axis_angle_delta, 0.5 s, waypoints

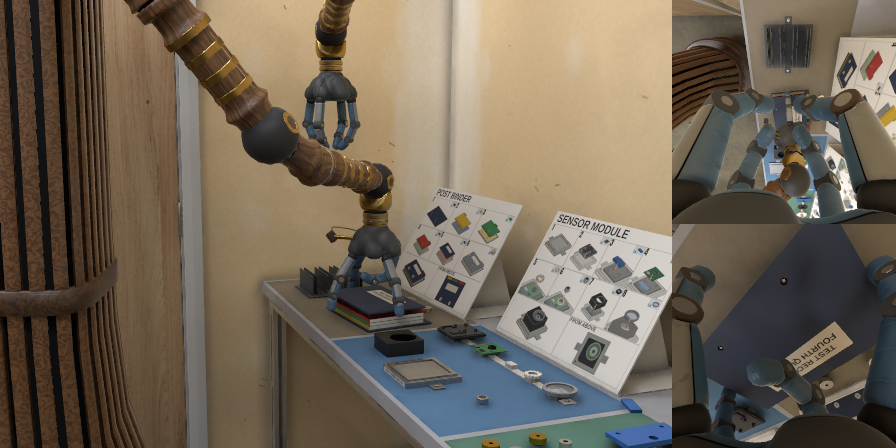R 574 180 43, -1 1 -100, 92 39 -1, 65, tips 0 -110 179, 121 0 173, 0 -25 114, -121 0 173. L 479 401 398, 0 0 -100, 48 88 0, 40, tips 0 30 179, 30 0 179, 0 -29 179, -29 0 178. Base. Camera 419 -1686 525, 3 99 -16, 100 -3 0

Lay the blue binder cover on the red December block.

right position: -0.1 0.0 -0.4; rotation: 0.67 -0.56 0.49 0.1; gripper: 6.5; thumb: 0.0 0.0 0.0; index: -1.3 0.0 0.6; middle: 0.0 0.0 0.0; ring: 1.4 0.0 0.6
left position: 0.0 0.0 0.0; index: 0.1 0.0 -0.1; middle: 0.0 0.0 0.0; ring: -0.1 0.0 0.0
base: 0.0 0.0 0.0
